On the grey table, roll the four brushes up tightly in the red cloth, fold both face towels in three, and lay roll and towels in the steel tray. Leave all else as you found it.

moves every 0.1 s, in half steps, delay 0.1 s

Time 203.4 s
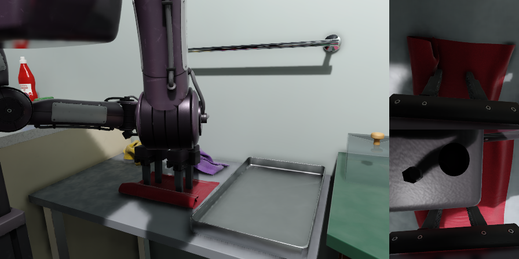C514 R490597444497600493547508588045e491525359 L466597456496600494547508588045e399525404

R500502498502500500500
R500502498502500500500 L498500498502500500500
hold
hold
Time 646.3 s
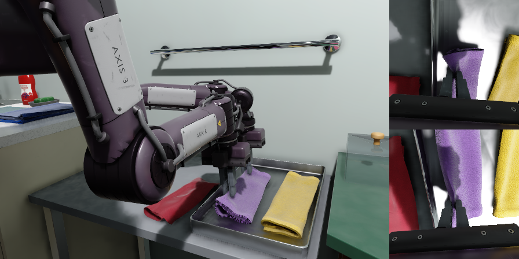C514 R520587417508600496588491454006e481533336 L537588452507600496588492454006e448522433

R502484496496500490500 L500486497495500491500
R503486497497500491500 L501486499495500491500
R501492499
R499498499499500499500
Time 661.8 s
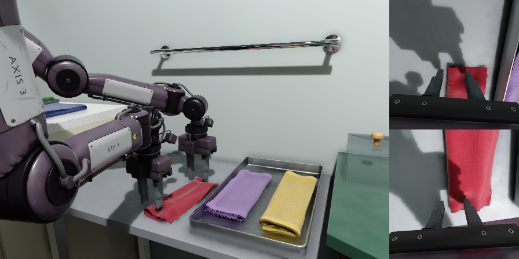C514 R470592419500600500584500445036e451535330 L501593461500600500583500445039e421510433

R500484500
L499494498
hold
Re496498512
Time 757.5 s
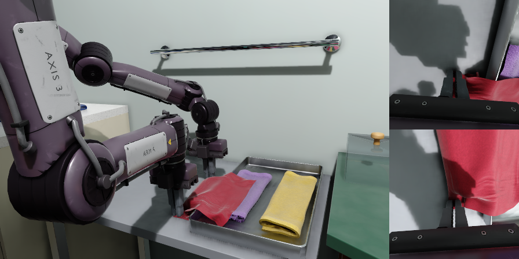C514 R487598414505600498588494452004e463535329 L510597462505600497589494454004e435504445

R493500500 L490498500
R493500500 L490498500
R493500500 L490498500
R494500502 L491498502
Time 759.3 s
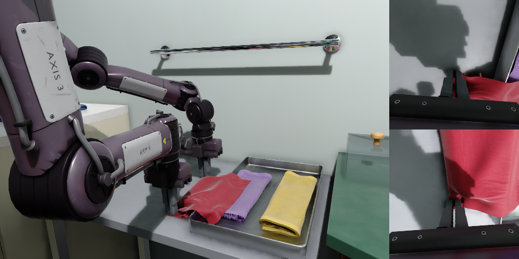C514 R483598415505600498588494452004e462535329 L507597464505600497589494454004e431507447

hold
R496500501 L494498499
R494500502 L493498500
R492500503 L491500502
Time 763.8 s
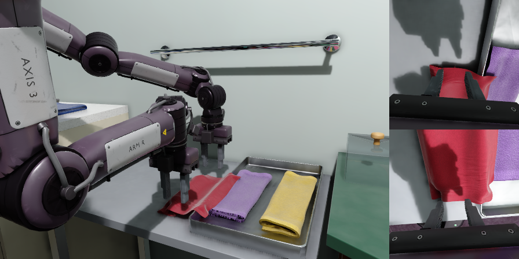C514 R487586411499600500588501453040e454535329 L513586463499600500589501454040e439498445

hold
R503508500498500501500 L498506497502500499500
R503518500 L498516494503500498500
R501520502497498500500 L497518492503500498500
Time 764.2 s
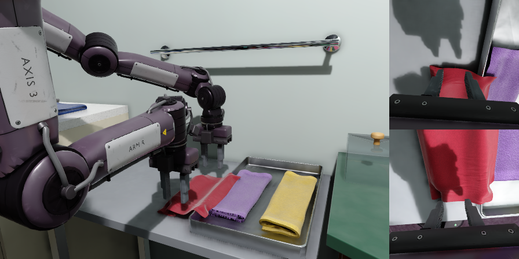C514 R487587412499600500588501453040e454535329 L513587463500600501589500454040e439498445

R501518502497498500500 L498516494503500498500
R501518502 L496514495505500496500
R501516502498500501500 L496514495
R500512503 L496512495
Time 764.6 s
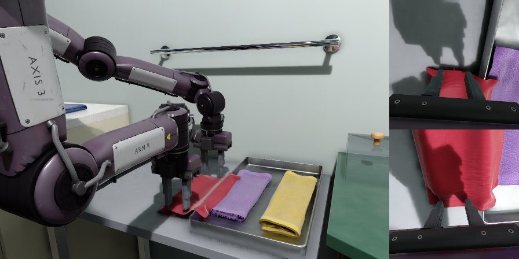C514 R487591412499600498588500453040e456535330 L513591462501600503589500454040e437501444

R500510503 L498508494502500499500
R501510502 L496508495
R501510502 L495508496
R500510503 L495508496
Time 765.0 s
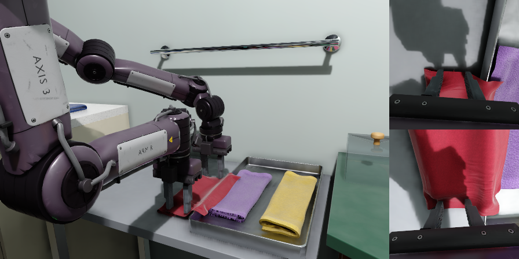C514 R488594413498600497588500453040e458535331 L513594462502600505589500454040e437503444

R500508503 L496508495
R501506502 L495506494
R500504500
L496500498
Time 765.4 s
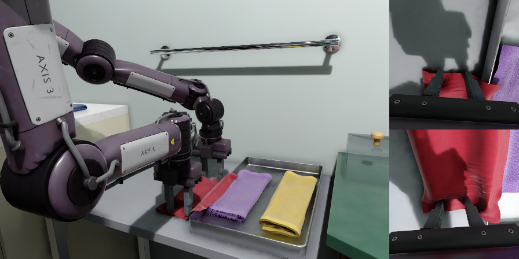C514 R488596414498600497588500453040e459535331 L512596461502600504589500454040e437503443

hold
L496498498
hold
hold
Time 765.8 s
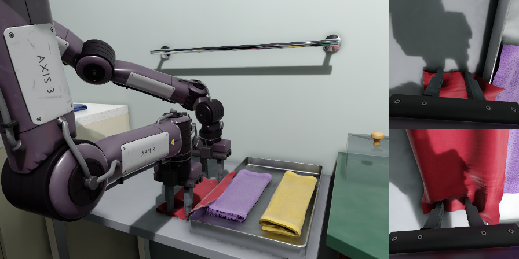C514 R488597414498600497588500453040e459535331 L512597461502600504589500454040e437503443

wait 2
R500500500
R500502500
R499502498 L496500498
R499502498
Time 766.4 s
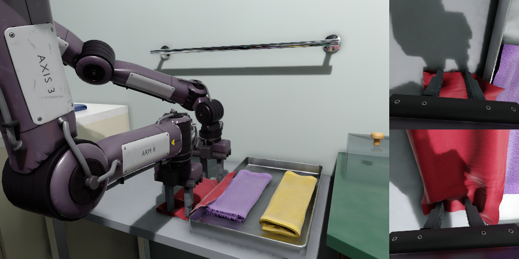C514 R488597414498600497588500453040e459535332 L512597461502600504589500454040e437503443

R499502498 L498500497
hold
hold
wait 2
L497500500
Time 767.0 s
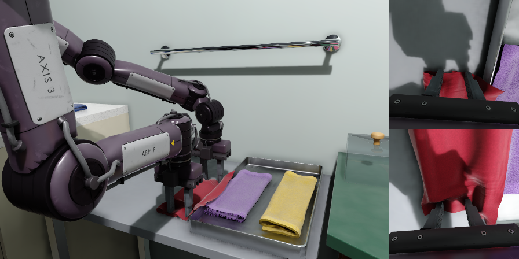C514 R488597414498600497588500453040e459535332 L512597461502600505589500454040e437503442

R499502498 L497502500
L496504498
hold
hold
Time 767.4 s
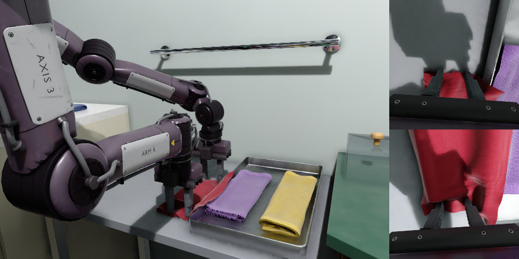C514 R488597414498600498588500453040e459535332 L512597461502600505589500454040e438503442

R499502498497498500497 L497502500500500500497
hold
R499504498500500500497 L498502497500500500497
R498504497500500500497
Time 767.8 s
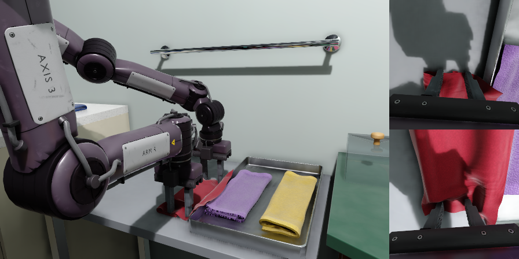C514 R488597414498600497589500454040e459535332 L512597461502600505589501454040e438502442

R498502497499500498497 L497502500500500497500
R499502498499500498497 L497502500500500497497
R500504497
R499504496500500500497 L498502497499500498497
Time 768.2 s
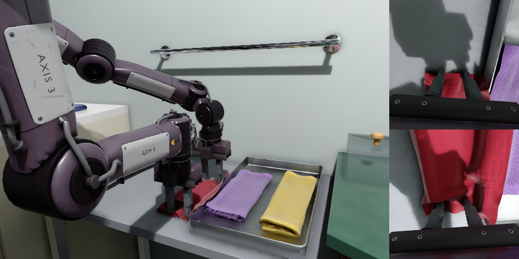C514 R488597414499600497589500454037e459535332 L512597461502600505589501454034e438502442

hold
R500504497497500500497 L498504497500500500497
hold
R500502497500500500497 L499502498499500498497
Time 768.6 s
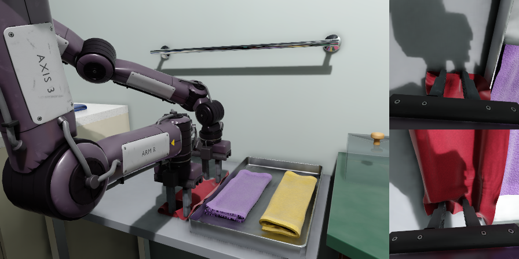C514 R488597414498600497589500454031e459535332 L512597461502600505589501454028e438502442

R499502496500500500500
R498504497499500498497 L499502498500500497497
hold
R500504497498500501497 L498502497500500500497
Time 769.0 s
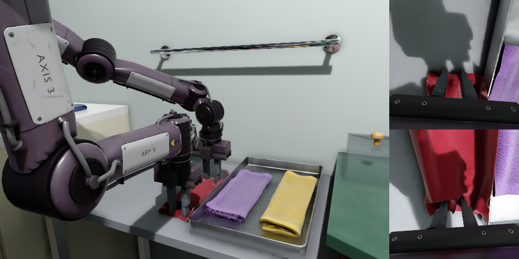C514 R488597414499600497589500454025e459535332 L512597461502600505589500454023e438502442

hold
R500504497499500498497 L499502498500500497497
hold
R499504496500500500497 L496504498499500498497
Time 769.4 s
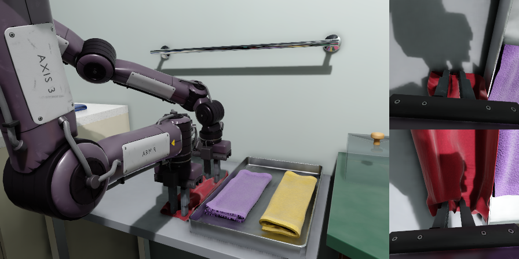C514 R488597414498600497589500454019e459535332 L512597461502600505589500454017e438502442

hold
R498504497499500498497 L498504497500500500497
hold
R500504497498500501497 L498502497502500499497
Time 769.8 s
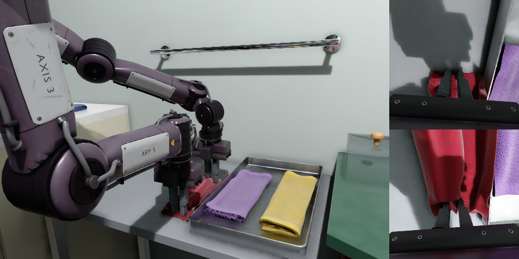C514 R488597414499600497589500454014e459535332 L512597461502600505589501454012e438502442

R500504497498500501500
R498502497500500500497 L499504498499500498497
hold
R499504498499500498497
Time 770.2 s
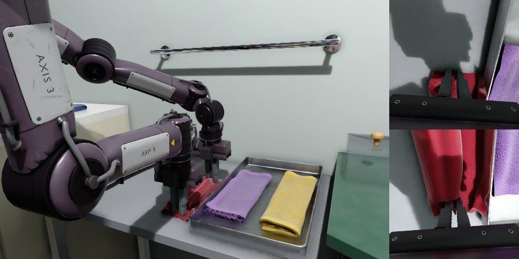C514 R488597414498600497589500454009e459535332 L512597461502600505589500454009e438502442

L498502497
R499504498498500501497
hold
hold
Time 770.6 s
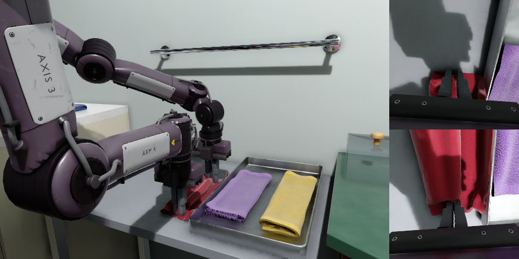C514 R488597414499600497589500454003e459535332 L512597461502600505589500454009e438502442

R499504498500500500506
hold
hold
L496504498
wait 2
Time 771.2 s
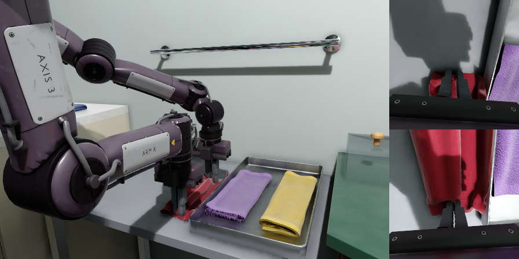C514 R488597414498600497589500454003e459535332 L512597461502600505589500454009e438502442

hold
hold
R499506498
hold
R499504498 L498502497
hold
L499504498
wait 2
R499502498500500500492 L498500497500500500497
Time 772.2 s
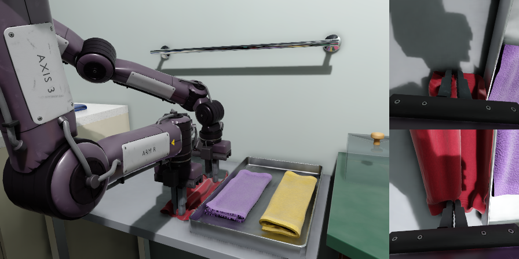C514 R488597414498600497589500454003e459535332 L512597461502600505589500454009e438502442

R500498497 L498498497
L499498498500500497497
R499498498 L499496498
L498496497500500500497
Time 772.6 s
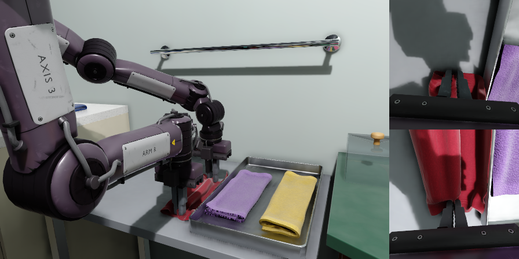C514 R489597414498600497589500454003e459535332 L512597461502600505589501454009e438503442

R499498498 L498498497500500500497
hold
hold
hold
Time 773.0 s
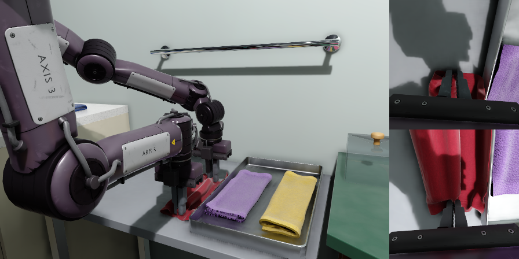C514 R489597414498600497589500454003e459535332 L512597461502600505589500454008e438502442

hold
hold
hold
hold
R499496498 L496494498
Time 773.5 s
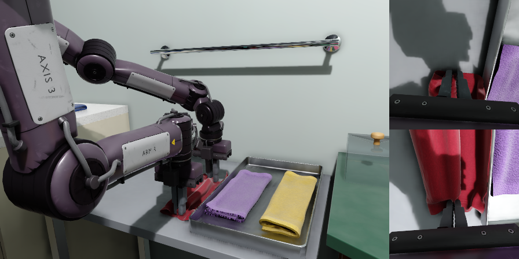C514 R489597414498600497589500454003e459535332 L512597461502600505589500454008e438502442

R499492498 L496490498
R499490498 L496488498
R499490498 L496488498
R499490498 L496488498
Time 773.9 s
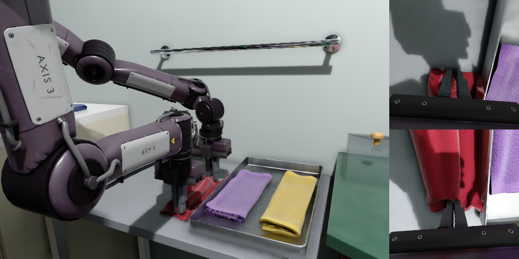C514 R489595414498600497589500454003e459535332 L512595461502600505589500454008e437503443

R499488498 L496488498
R497488500 L496488498
R497488500 L496488498
R497488500 L494488499
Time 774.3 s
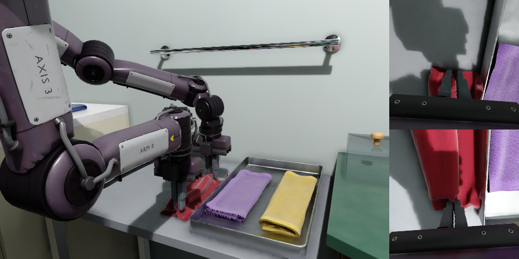C514 R488593414498600497589500454003e458535332 L512593461502600505589500454008e436503444

R496490501 L494486499
R496488501 L494486499
R496488501 L493488500
L496492501
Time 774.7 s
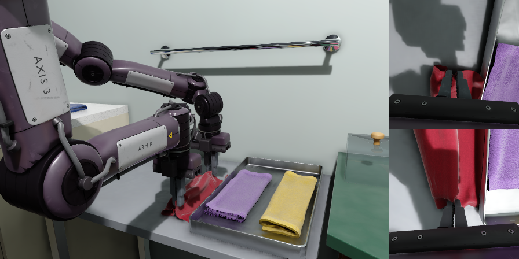C514 R488591414498600497589500454003e457535332 L512591461502600505589500454008e435504445

hold
R499498498
hold
L498496497
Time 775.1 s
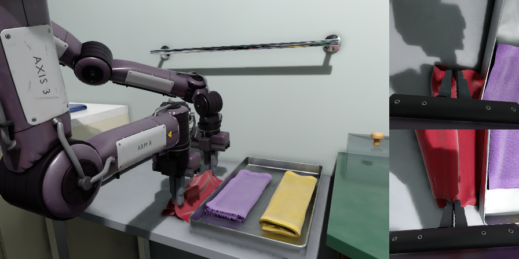C514 R488590414498600497589500454003e457535332 L511591462502600505589500454008e435504445

R496494501 L493492498
R491490502 L488490501
R490488503 L488488504
R490488503 L488486504
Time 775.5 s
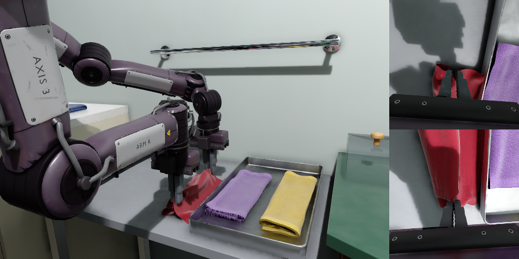C514 R487589415498600497589500454003e456535333 L510589462502600505589500454008e433504446

R490488503 L490486503
R491490502 L490488500
R494488502 L490488500
R494488502 L491488502
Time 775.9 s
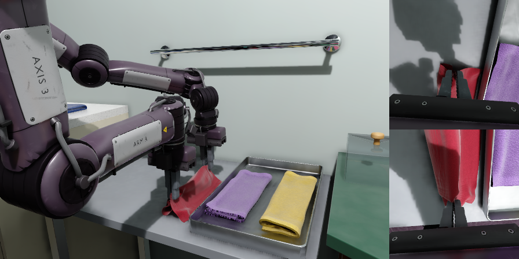C514 R485587416498600497589500454003e456535333 L509587463503600505589500454008e431505448

R493488500 L493488500
R493488500 L493488500
R493488500 L493486500
R494488502 L493488500
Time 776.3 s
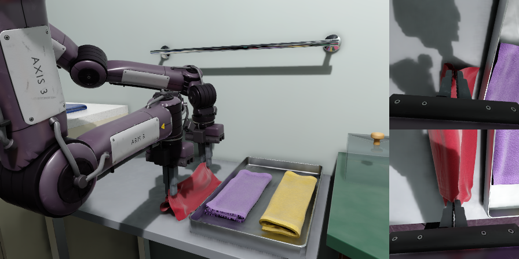C514 R484584416498600497589500454003e455535334 L507585464503600505589500454008e430506449

hold
L497496500
hold
hold
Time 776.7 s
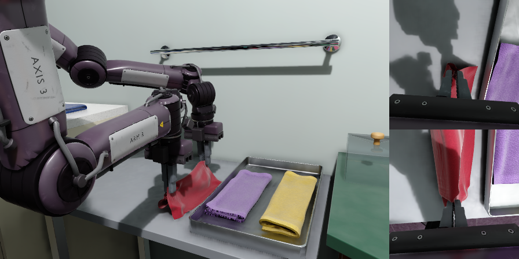C514 R483583417498600497589500454003e454535334 L507584464502600505589500454008e430506449

hold
R499502498 L498504497
R499504498 L499508496
R500504497 L499512496
R500504497 L499510498
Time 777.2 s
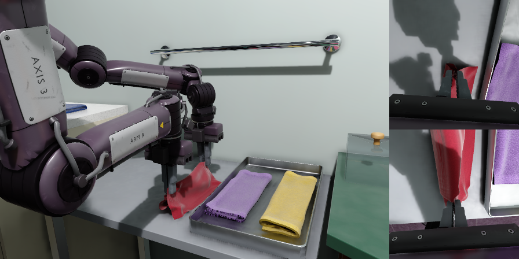C514 R483584417498600497589500454003e455535334 L507585464502600504589500454008e430506449

R499504498 L499510498
R497504500 L499508498
R499504498 L498506497
R499504498 L498506497
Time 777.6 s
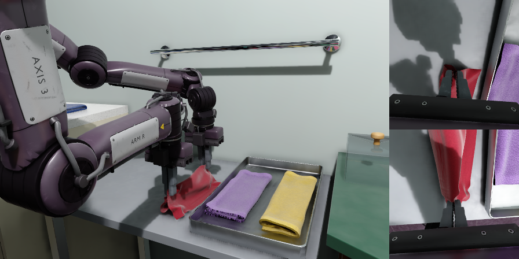C514 R483585417498600497589500454003e455535334 L507587464502600505589500454008e430506449

R499506498
R499504498 L500502497500500500536
R499502498
hold
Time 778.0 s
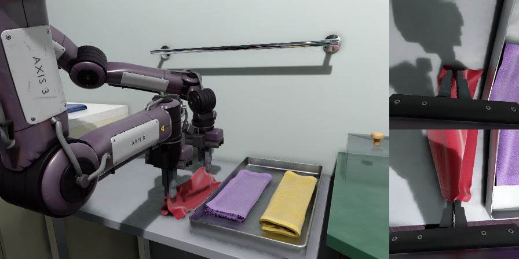C514 R483586416498600497589500454003e455535334 L507589464502600504589500454008e430506448

L498498497
hold
hold
hold
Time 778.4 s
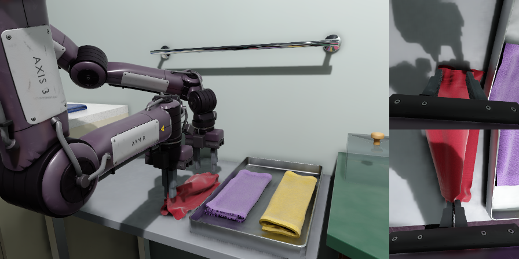C514 R483587417498600497589500454003e455535334 L507589463502600504589500454044e430506448

hold
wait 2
L499500498
hold
hold
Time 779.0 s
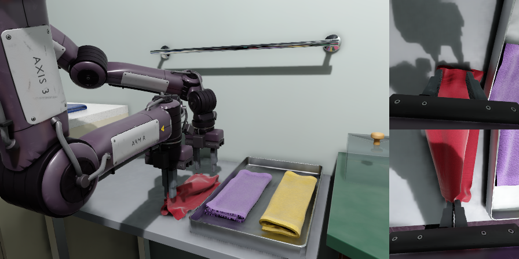C514 R483587417498600497589500454003e455535334 L507589463502600504589500454044e430506448

L498500497
L498502497
L498504497
L499506498
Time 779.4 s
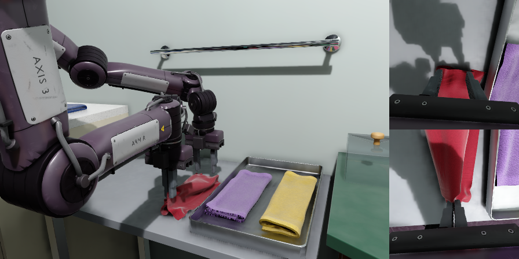C514 R483587417498600497589500454003e455535334 L507590463502600504589500454044e430506448

L498510497
L498510497
L498512497
L498514497
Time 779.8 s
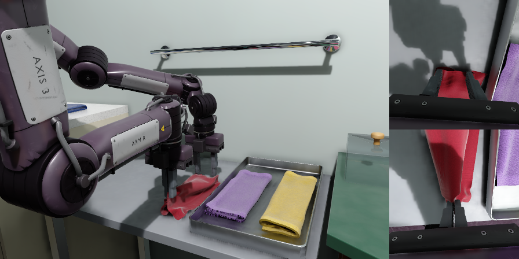C514 R483587417498600497589500454003e455535334 L507592463502600504589500454044e431506448

L498516497
L496514498
L496508498
L498500497
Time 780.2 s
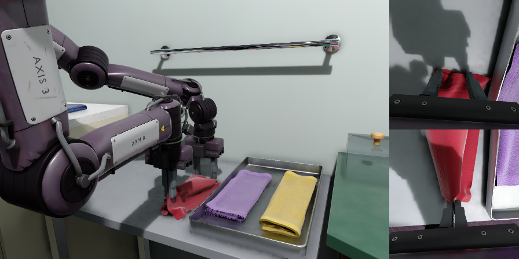C514 R483587417498600497589500454003e455535334 L507596463502600504589500454044e431506447

hold
hold
L499500498
L500500497500500500493
hold
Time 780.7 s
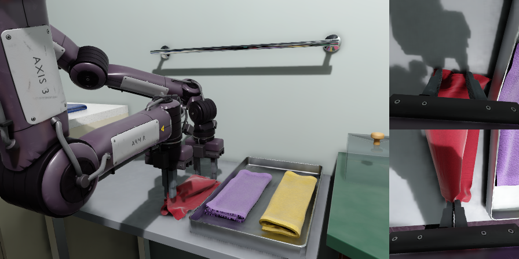C514 R483587417498600497589500454003e455535334 L507596463502600504589500454044e431506446

L500498497
L500498497
hold
L500498497502500499493
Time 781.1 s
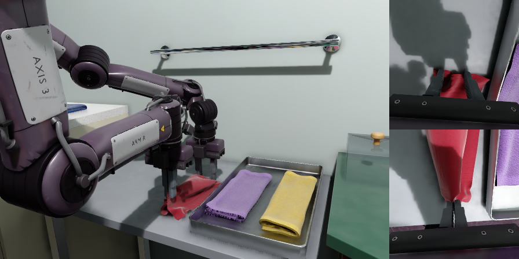C514 R483587417498600497589500454003e455535334 L508597463502600504589500454037e432506446

hold
L498498497500500500493
hold
L498496497500500500493
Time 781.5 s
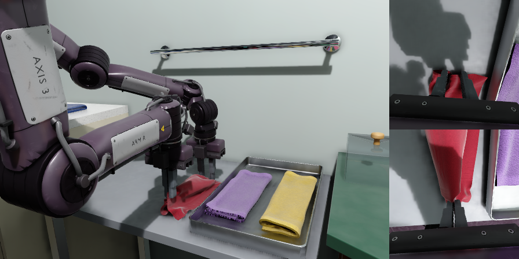C514 R483587417498600497589500454003e455535334 L508597463502600505589500454023e432506446

hold
L499498498500500500493
hold
L499498498500500500497
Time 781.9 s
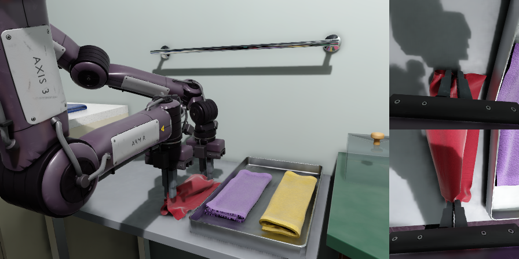C514 R483587417498600497589500454003e455535334 L508597463502600505589500454009e432506446

L496498498
L496496498500500500497
L496498498
hold
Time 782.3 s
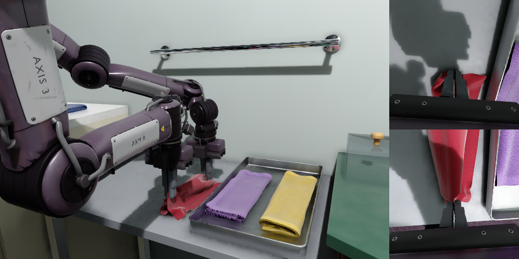C514 R483587417498600497589500454003e455535334 L508596463502600504589500454002e432506446

hold
hold
L499492498
L499488498
L496486498
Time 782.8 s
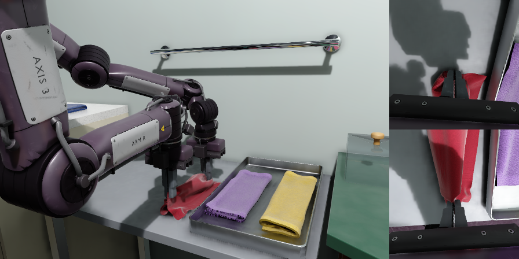C514 R483587417498600497589500454003e455535334 L508596463502600504589500454002e432506446

L496486498
L496488498
L496486498
L496486498
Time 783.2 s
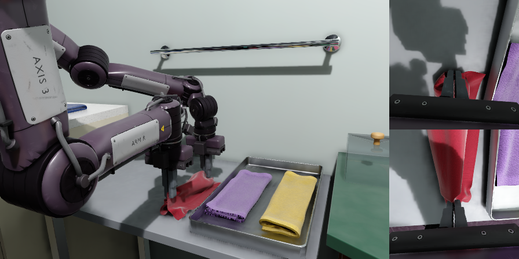C514 R483587417498600497589500454003e455535334 L508594463502600504589500454002e431506447

L494488499
L496486498
R499496498 L496486498
L496486498
